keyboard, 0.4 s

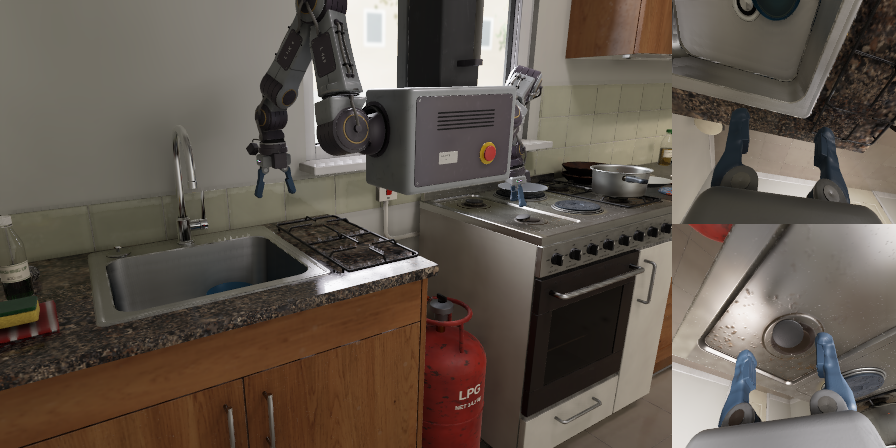R 618 380 1559, 21 98 1, 1 -1 100, 66. L -154 238 1123, 0 100 0, 87 0 49, 72. Base. Camera 616, -1 28 96, 100 2 0

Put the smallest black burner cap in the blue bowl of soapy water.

R> d7 f2 w1 q6 l2
